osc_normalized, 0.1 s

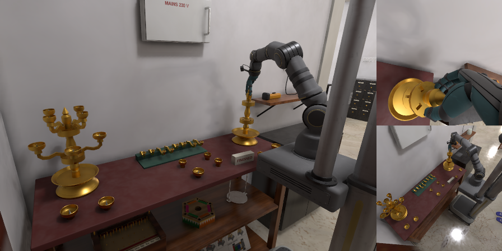R 530 -127 294, -26 20 -95, 76 -56 -33, 40, tips 12 13 105, 20 66 106, 5 66 106. Base. Camera -349 845 523, 80 -51 -32, -53 -85 1

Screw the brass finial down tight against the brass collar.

[0.001, 0.003, 0.000, -0.001, 0.003, 0.328, 0.00, 0.000, 0.000, 0.000, 0.000, 0.000, 0.000, 0.000, 0.000, 0.000, 0.000, 0.000, 0.000]
